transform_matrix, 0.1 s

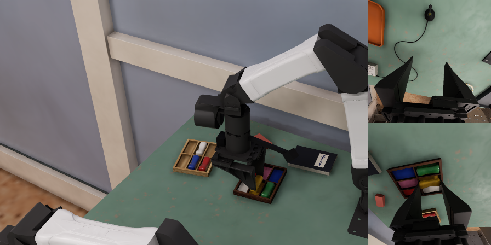R 324 -253 36, 1 0 -100, -3 100 0, 48. L 398 296 114, -5 0 -100, -3 100 0, 75. Camera -78 725 1002, 41 -69 -60, -89 -45 -9
right matrix: -0.999 -0.032 0.008 0.324 -0.032 0.999 -0.003 -0.253 -0.008 -0.003 -1.000 0.036; gripper: 0.048
left matrix: -0.998 -0.027 -0.051 0.398 -0.026 1.000 -0.003 0.296 0.051 -0.002 -0.999 0.114; gripper: 0.075

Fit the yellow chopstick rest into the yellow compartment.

right matrix: -0.999 -0.034 0.007 0.323 -0.034 0.999 -0.003 -0.252 -0.007 -0.003 -1.000 0.029; gripper: 0.045
left matrix: -0.998 -0.026 -0.051 0.398 -0.026 1.000 -0.003 0.296 0.051 -0.002 -0.999 0.114
